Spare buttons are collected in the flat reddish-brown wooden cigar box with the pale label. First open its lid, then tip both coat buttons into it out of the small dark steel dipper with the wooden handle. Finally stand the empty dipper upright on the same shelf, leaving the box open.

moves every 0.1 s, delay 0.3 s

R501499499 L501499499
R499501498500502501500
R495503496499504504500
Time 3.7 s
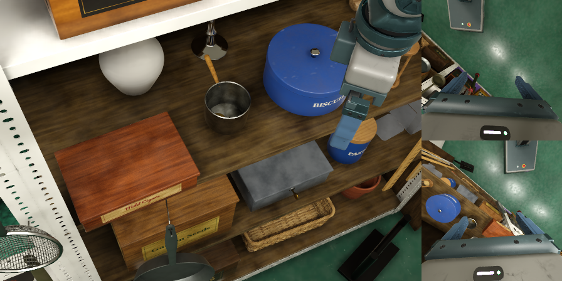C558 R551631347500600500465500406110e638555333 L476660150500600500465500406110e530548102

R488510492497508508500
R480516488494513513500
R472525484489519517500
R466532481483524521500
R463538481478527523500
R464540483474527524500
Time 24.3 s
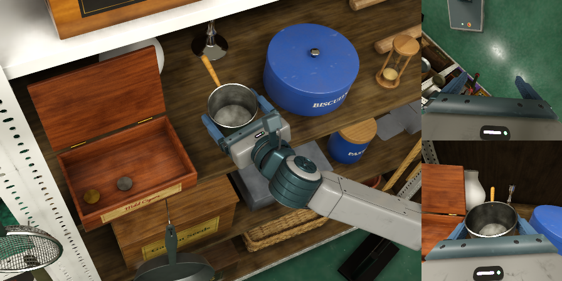C558 R519699397454523586587493548093e630705326 L477660150500600500465500406110e530548102

R490528523
R495525511
R499520501
R501514499
R501507498
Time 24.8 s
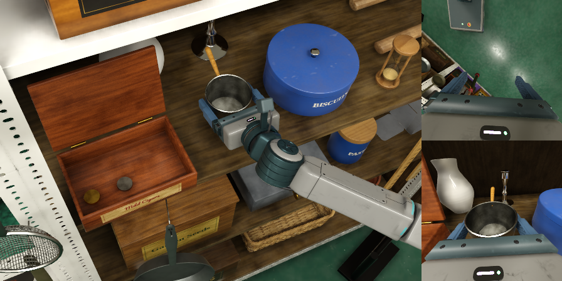C558 R516712411457524587590499544093e622706325 L476660150500600500465500406110e530548102

hold
hold
hold
hold
R501499499500500500517
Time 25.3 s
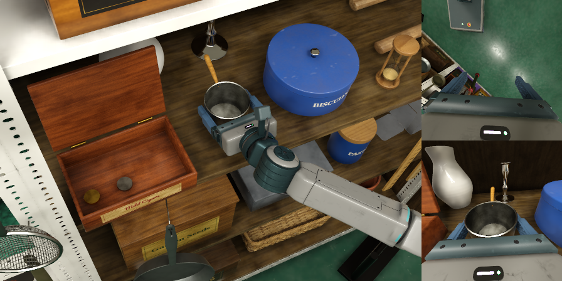C558 R516716411457524587590499544093e621707324 L476660149500600500465500406110e530548102

hold
hold
hold
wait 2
R502498498
R506496491
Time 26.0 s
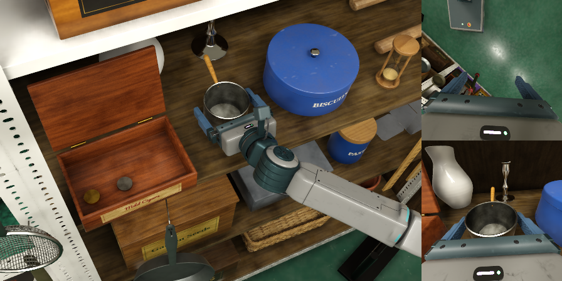C558 R516716411457524587590499544110e621707324 L476660149500600500465500406110e530548102

R510493482
R516489470
R520486462
R523481457
R523476456500500501500
R521472458
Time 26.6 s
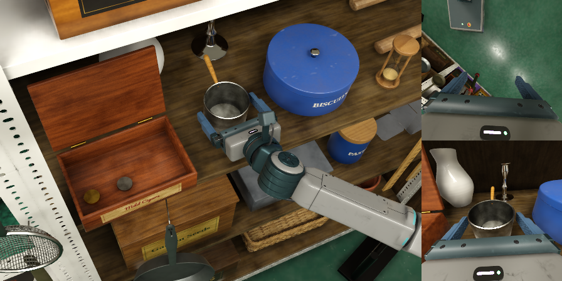C558 R520714404457524587590499544110e629708322 L476660150500600500465500406110e530548102

R519471463
R515475471
R511481480
R507489489
R503495495
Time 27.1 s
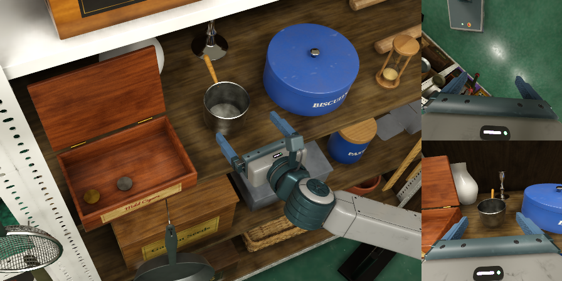C558 R528704387457524587590500545110e641706322 L476660149500600500465500406110e530548103

hold
hold
hold
hold
hold
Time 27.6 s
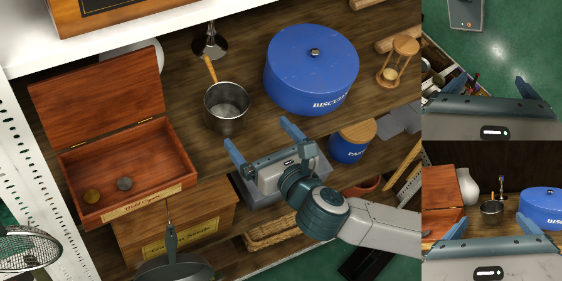C558 R530701383457524587590500544110e642705322 L476660149500600500465500406110e530548103

hold
hold
hold
hold
hold
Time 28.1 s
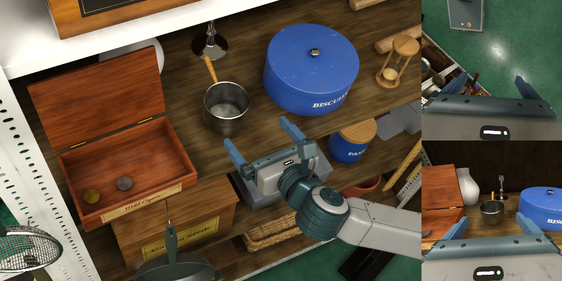C558 R530701383457524587590500544110e642705322 L476660149500600500465500406110e530548103

hold
hold
hold
hold
hold
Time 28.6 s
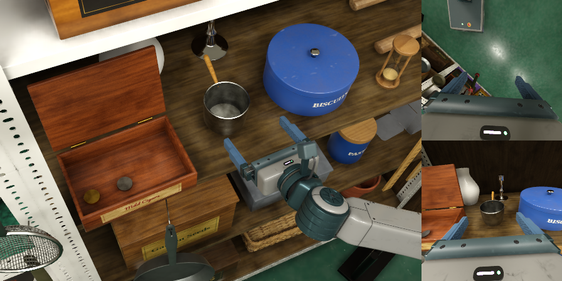C558 R530701383457524587590500544110e642705322 L476660149500600500465500406110e530548103

done
